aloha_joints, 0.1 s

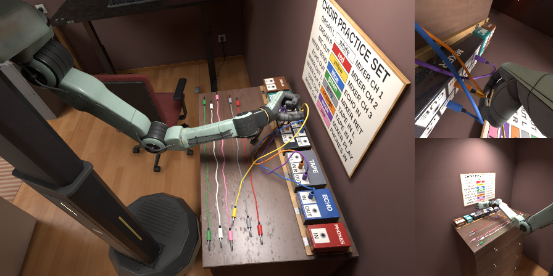R joints 76 31 79 58 -51 -135, 407 -724 123, 31 -92 -24, 95 32 2, 0, tips 23 44 128, 24 69 131, 8 53 76, -13 51 68. Torso joints 682. Base. Camera -319 -712 797, 57 32 -76, 36 -92 -12
[1.324, 0.533, 1.380, 1.013, -0.894, -2.362, 0.00, 0.023, 0.044, 0.128, 0.024, 0.069, 0.131, 0.008, 0.053, 0.076, -0.013, 0.051, 0.068, 0.682, 0.000, 0.000, 0.000]

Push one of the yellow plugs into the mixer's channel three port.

[1.322, 0.527, 1.366, 1.024, -0.881, -2.383, 0.00, 0.025, 0.062, 0.117, 0.029, 0.049, 0.118, 0.008, 0.053, 0.077, -0.013, 0.051, 0.068, 0.682, 0.000, 0.000, 0.000]
